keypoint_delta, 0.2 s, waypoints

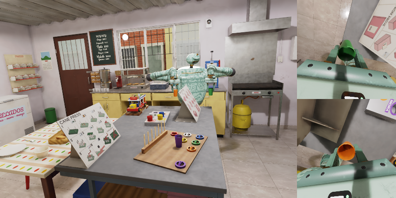R 263 345 1889, 6 98 -19, -96 0 -28, 46. L 609 340 1801, -1 100 0, -97 -1 23, 46. Base. Camera 1413, -1 21 98, 100 7 0

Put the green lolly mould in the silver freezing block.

R452527427497500500505501503 L499500501506501498497500499 B500500500
